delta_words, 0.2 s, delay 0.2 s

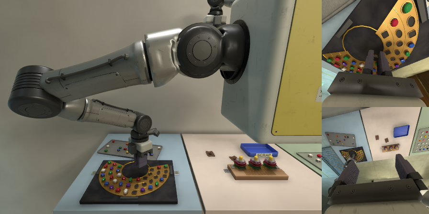R 254 -113 871, 0 100 0, 100 0 2, 94. L -80 390 601, 0 100 1, 66 1 -75, 13. Camera 456, 0 25 97, 100 -1 0

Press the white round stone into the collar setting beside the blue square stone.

R right 0 L right 22 down 12 near 63 ccw 13 close 13
